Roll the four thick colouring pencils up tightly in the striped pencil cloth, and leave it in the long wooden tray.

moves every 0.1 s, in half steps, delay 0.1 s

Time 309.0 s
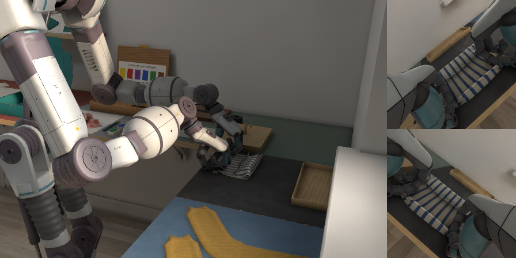C520 R524659585503600500598497480000t523548632i529564634m509554589e434612493 L540658625503600498415504552000t524452633i528435635m509447590e414611687

R503484497500500502500i502487493m500500496 L504486501501500502500m500500496
R505476497501500504500t503514493m500500496e515492498 L504476499503500503500t503485492m500500496
R504474499m500500496e515490498 L504474499503500503500m500500496
R502478499501500504500i502486492m500500496e513494499 L502476499m500500496
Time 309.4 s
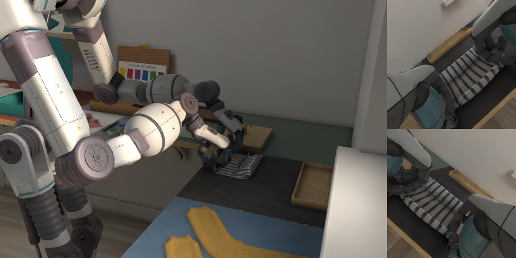C520 R525655585502600500598498480000t523548633i529564635m509554583e435612493 L541655625502600499415502552000t524452633i528436635m509446584e416610687

R500478498m500501497e508496500 L502478500501500504500m500500496
R500488500e506498501 L500488500m500499497
Rt504515492m500501499
R500502500 Lm500498498
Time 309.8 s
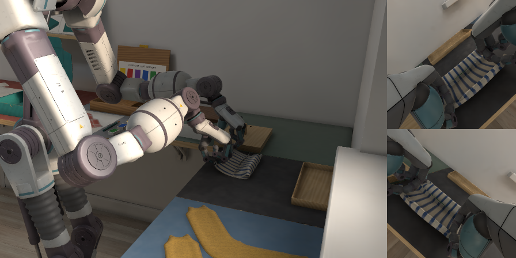C520 R525651585500600500598500481000t523548633i528564635m509555579e437611493 L541651625500600500415500552000t524452633i528436635m509446580e419610688

hold
hold
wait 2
L500504500
hold
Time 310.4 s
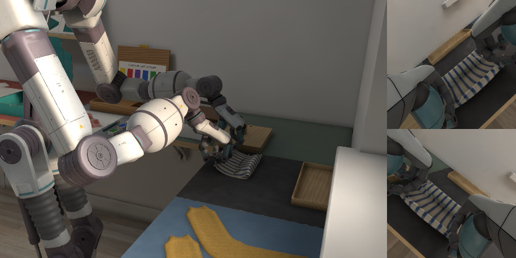C520 R525651585500600500598500481000t523548633i528564635m509555579e437611493 L541651625500600500415500552000t524452633i528436635m509444578e419610688

hold
hold
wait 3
R510480494 L511482497
R521462489 L523462491
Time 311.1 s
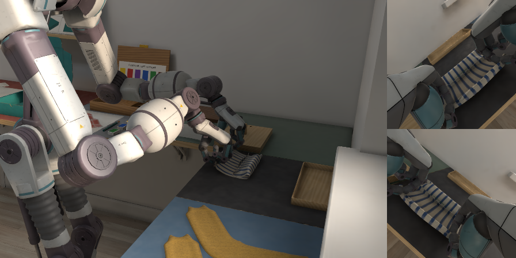C520 R525651585500600500598500481000t523548633i528564635m509555579e437611493 L541651625500600500415500552000t524452633i528436635m509444578e419610688

R531450485 L532448489
R529458485 L530456489
R535464484e528482495 L536462488
R542470482e530478495 L543470486
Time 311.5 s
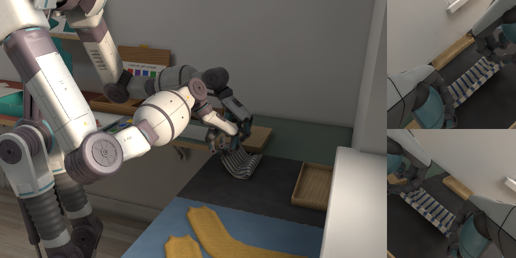C520 R532641582500600500598500480000t523548633i528564635m509555579e441608492 L548641623500600500415500552000t524452633i528436635m509444578e426608687

R549480479e528480497 L550480482
R553488476e525482498 L555490479
R555500477e523484498 L555500479
R555508477e521486499 L557504479
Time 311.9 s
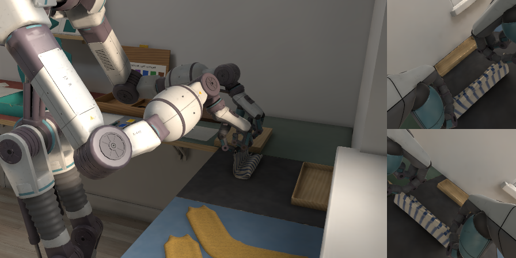C520 R542638578500600500598500480000t523548633i528564635m509555579e447604491 L558638619499600500415499553000t524452633i528436635m509444578e437608682

R553514478e518488501 L554512481500500498500
R551520478e515490500 L550520480
R547526479e512492501 L546526483
R542534482e509494504 L541532484
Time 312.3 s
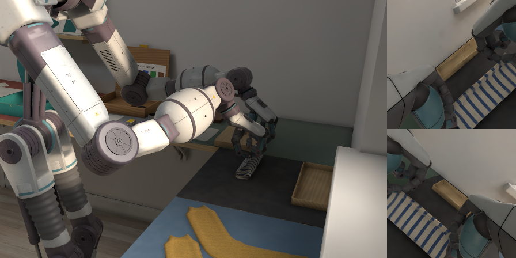C520 R552640574499600500598500480000t523548633i528564635m509555579e451601491 L568640615499600500415499553000t524452633i528436635m509444578e447607675

R534540486e505498505 L534538488
R528540488e502500507 L529538491
R521540491e500502506 L522540493
R515542491e499504506 L516540494
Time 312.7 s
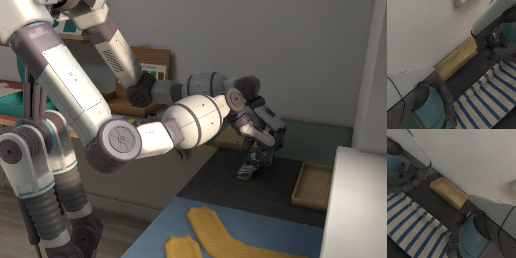C520 R560648571499600500598501481000t523548633i528564635m509555579e453600493 L577649612499600500415499553000t524452633i528436635m509444578e452607670

R507540496 L509536498
R500534498 L502530500
R498520500 L500518502
R496510499500502500500
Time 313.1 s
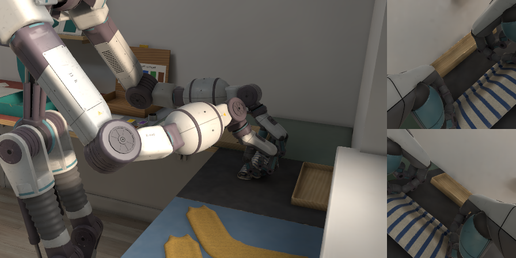C520 R562655570500600500598500481000t522548632i528564635m509555579e453601494 L578656611500600500415500553000t524452633i528436635m509444578e453608667

hold
R498502500500500500500
L500500502
hold
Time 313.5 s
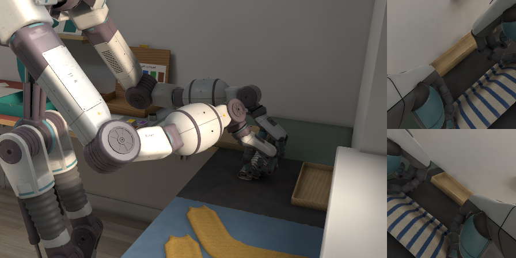C520 R562656570500600500598500480000t522548632i528564636m509555579e452601494 L578656611500600500415500553000t524452633i528436635m509444578e452608667

hold
hold
hold
hold
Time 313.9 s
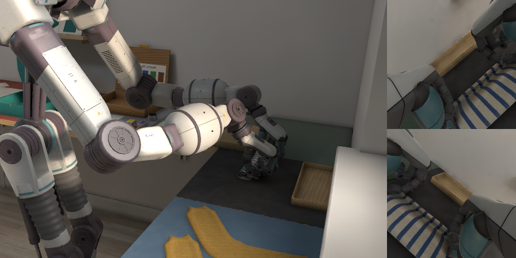C520 R562656570500600500598500480000t522548632i528564636m509555579e452601494 L578656611500600500415500553000t524452633i528436635m509444578e452608667

R500502498t504514493
Rt503508495i501494494m500500503 L502498500t502492495i502506495m500501503
R503500497t502496499i499507498m500500507 Lt501504499i499492499m500502509
Rt502487503i498517500m500497511 L504498501t500513500i498483500m500501508
R502498499t502484503i498518501m500499506 L504498499t500515501i497481501m500501510
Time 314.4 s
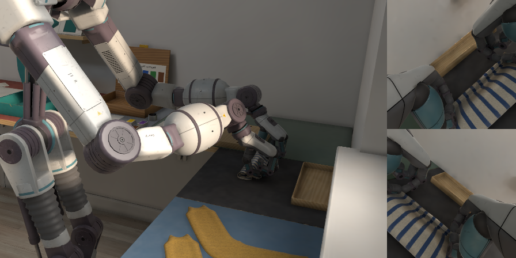C520 R562656570500600500598500480000t523548631i528566634m509555582e452601494 L578656611500600500415500553000t525452632i529435634m509445582e452608667

R502498500t500488502m500500507 L502496499t500511502i498488502m500500507
R504488499t500496499i499504500 L502486499t500504501i499496501
R502478499 L502476499
R502468499 L502468499
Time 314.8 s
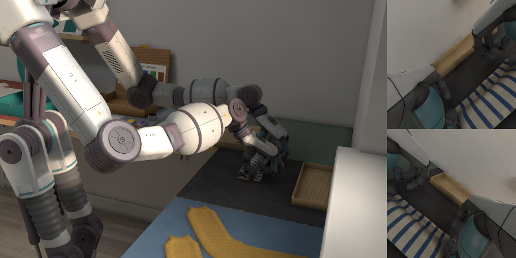C520 R563655569500600500598500480015t524533634i526583635m509554591e453601494 L579655611500600500415500553014t524466633i526417636m509446592e453608667

R498468500 L498470500
R487470503500504500500 L490470506500494500500
R476472506500508500500e497502497 L478472513500492500500
R462482513500508500500e490508498 L465482518500492500500
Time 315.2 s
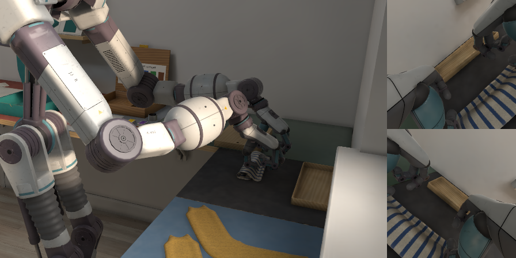C520 R562648569500600500598500479015t524534633i526583635m509554592e453600493 L579648611500600500414500551014t524466634i526417636m509446592e453607668

R452490517e484512498 L453490521
R445500521500502502500e477518500 L447500524
R450502520e479516501 L449502522
R467504515 L466504512
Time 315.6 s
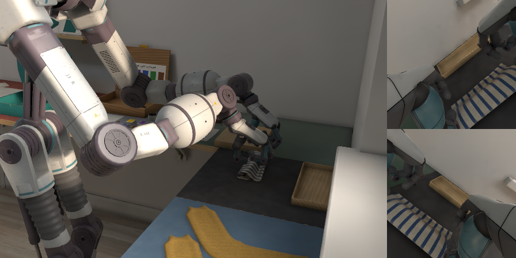C520 R553646572500600500597500475015t524534633i526583635m509554592e450603492 L569645616501600500412500548014t524466634i526417636m509446592e445609673

hold
R502498500
hold
hold
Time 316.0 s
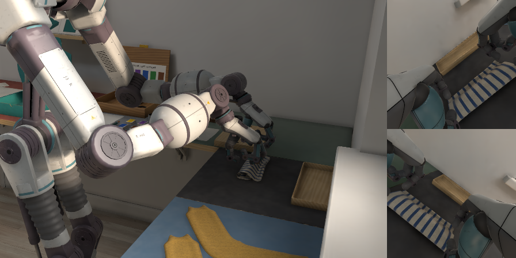C520 R548646574500600500597500475015t524534633i526583635m509554592e448604493 L565646617501600500412500548014t524466634i526417636m509446592e441609676

hold
L500498502
hold
L500500500
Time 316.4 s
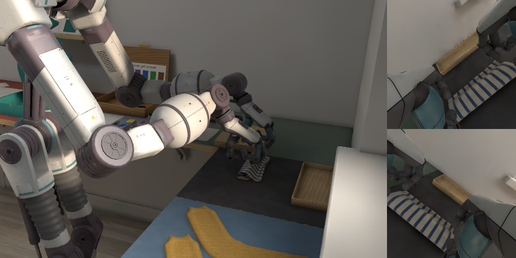C520 R548646574500600500597500475015t524534633i526583635m509554592e448604493 L565646617500600500412500548014t524466634i526417636m509446592e441609676

hold
hold
hold
R502514499 L502512499
R505528497499500498500 L507526498
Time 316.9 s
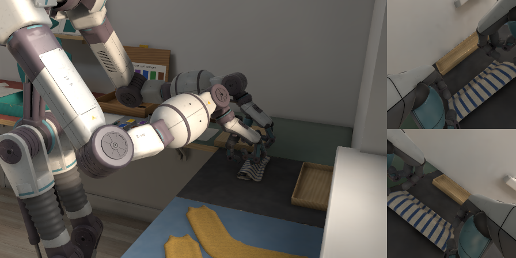C520 R548646574500600500597500475015t524534633i526583635m509554592e448604493 L565646617500600500412500548014t524466634i526417636m509446592e441609676

R505538497 L507536498498500500500
R506534500 L507534498499500498500
R506532500500500498500 L506532500
R504530499 L504530499
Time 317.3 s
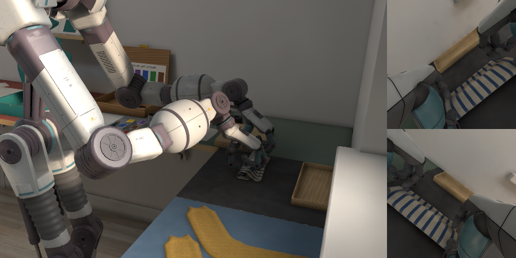C520 R550652574500600500597500475015t524534633i526583635m509554592e447605494 L567652617501600499412501548014t524466634i526417636m509446592e441610674

R500530498 L502526499
R500524498e498500500 L500524498
R500514500 L500514500
L500504500
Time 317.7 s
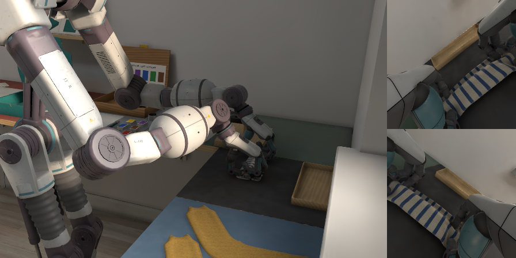C520 R550658574501600500597499475014t524534633i526583635m509554592e446606494 L567658616501600500412501548014t524466633i526417636m509446592e440611673

hold
hold
Rt500501501i500499500 Lt500499501i500502500
Rt500504501i501496501 Lt500496500i501505500
hold
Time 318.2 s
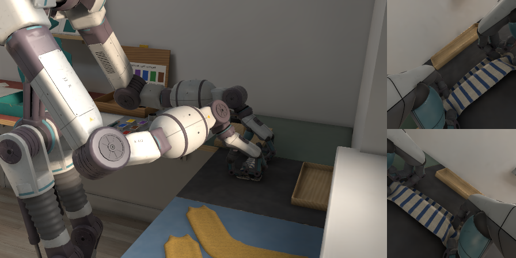C520 R550658574501600500597499475013t524535632i526583635m509554592e446606494 L567658616501600500412501548013t524465633i526418635m509446592e440611673

Ri500496501 Li501505500
Ri500495500 Li500505500
Rt500501500i500495500 Lt500499501i500505500
Ri501495500 Lt500499501i501505500
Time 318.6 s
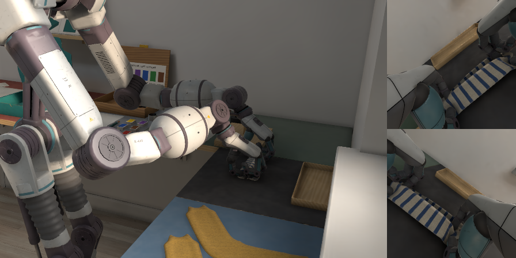C520 R550658574501600500597499475007t524538633i526578635m509554592e446606494 L567658616501600500412501548006t524461633i527423635m509446592e440611673

Rt500502501i501495501 Lt500497500i501505500
Rt500503501i501496500 Lt500496500i501505500
Ri500495500 Li500505500
Rt499504500i500495500 Lt499496501i500505500
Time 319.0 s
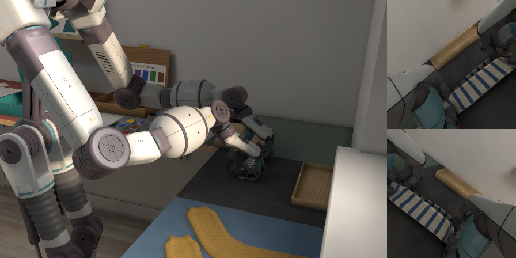C520 R550658574501600500597499475002t525541633i527571635m509554592e446606494 L567658616501600500412501548001t525459633i527429635m509446592e440611673

Ri500495500 Li500505500
Rt500504501i501495500 Lt500496500i501505499
Rt500504501i500501500 Lt500496500i501505499
Rt500504500i500501500 Lt500498499i501503498
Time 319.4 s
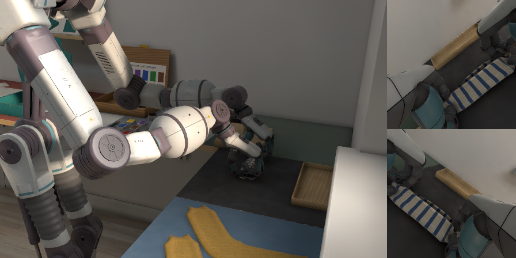C520 R550658574501600500597499475000t524544633i528567636m509554592e446606494 L567658616501600499412501548000t524456633i527433636m509446592e440611673

Rt500504498i501494497m500500499 Lt501492496i502509495m500500497
Rt501509495i502487494m500500496 Lt501486493i502514492m500501496
Rt501513493i503484491 Lt501485493i502515491
R500502498m500500496 L502500500m500500496
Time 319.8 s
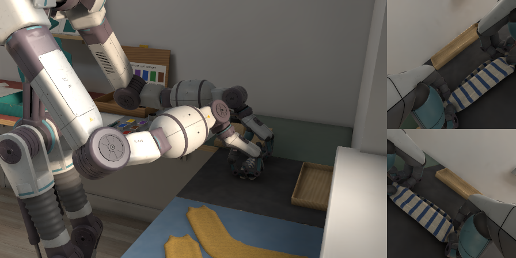C520 R550658574501600500597499475000t525547632i528567635m509554591e446606494 L567658616501600500412501548000t525454632i529434635m509446590e440611673

R499490498m500500496 L502490500m500500496
R500478498m500500496 L502476500m500500496
R502468499m500500496 L502466500m500500496e504498499
R500466500500500502500m500500496 L500466500m500500496
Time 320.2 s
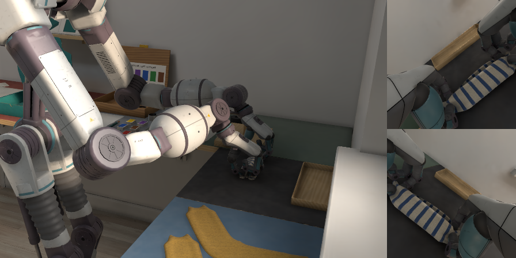C520 R550657574501600500597499475000t525547632i528566635m509555586e446606494 L567657616501600500412501548000t524454632i530435635m509446586e441611673

R498470500m500500496 L498470500501500502500m500500496
R500468502m500500496 L500468500m500499497
R500468502m500501497 L500470500
R500470500501500502500e512490495 L498472501500500502500m500498498
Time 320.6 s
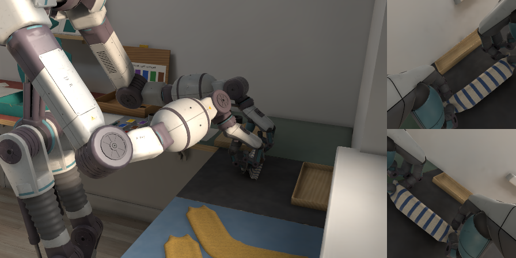C520 R550649574501600500597499475000t525547632i528566635m509555581e448604493 L567649616501600500412501548000t524454632i530435635m509446580e442610674

R500482498 L500482502
hold
hold
hold
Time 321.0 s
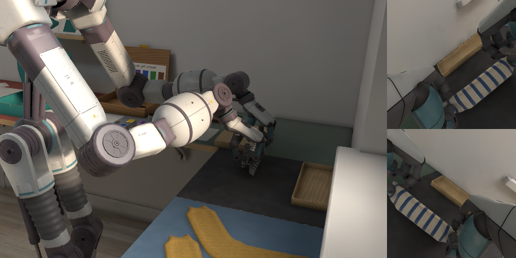C520 R550645574500600500597500475000t525547632i528566635m509556579e449603493 L567644616500600500412500548000t524454632i530435635m509444579e443609674

hold
L498500500
hold
hold
hold
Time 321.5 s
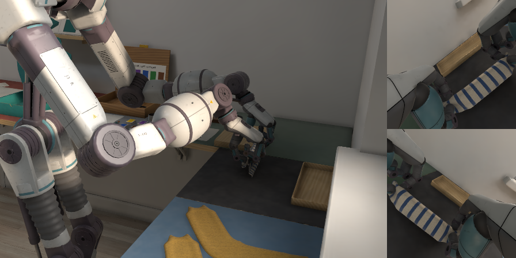C520 R550645574500600500597500475000t525547632i528566635m509556579e449603493 L567645616500600500412500548000t524454632i530435635m509444578e443609674

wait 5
R500480492 L503480495
R504462483 L508464485
R518464469 L519464472
R529486460 L531484460
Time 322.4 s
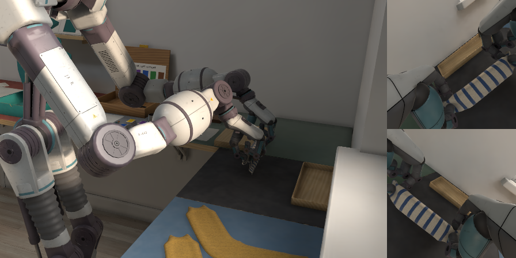C520 R550642573500600500597500475000t525547632i528566635m509556579e450602491 L568642616500600500412500548000t524454632i530435635m509444578e445609674

R541498451500498500500 L543498451502498500500
R551500447e515478473 L551500447
R551506445500498500500 L551504445500498500500
R551506447 L549504444
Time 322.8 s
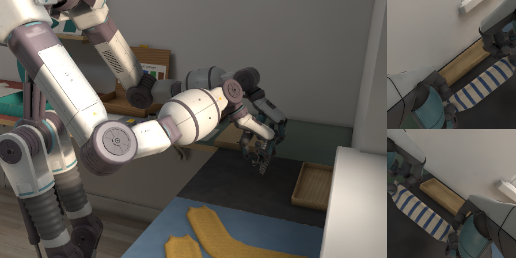C520 R559639562500600500597500476000t525547632i528566635m509556579e452599487 L576639606500600501412499547000t524454632i530435635m509444578e454608666

R549506446500498500500 L549504446500498498500
R549504446 L548504448500498498500
R551506447500498498500 L550506449
R553504452 L551506451
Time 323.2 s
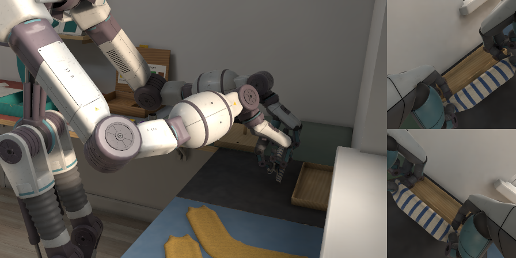C520 R569641551499600500597501477000t525547632i528566635m509556579e455595483 L587640594499600500411499546000t524454632i530435635m509444578e464605654

R551506461e522478495 L551506461500498498500
R549506471e526478502 L549504471
R549504477 L550504480
R550506482 L548506481
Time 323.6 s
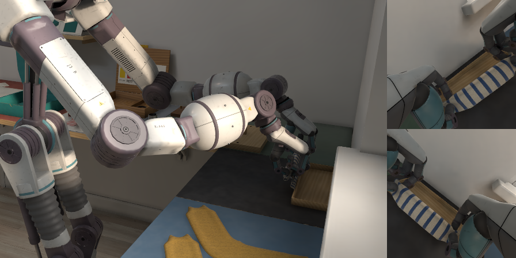C520 R579642543499600500598501478000t525547632i528566635m509556579e459590482 L596641586499600501411499546000t524454632i530435635m509444578e473601645

R548510483 L545510485
R539514485 L541514486
R530520489 L532520489
R523524491 L522524493
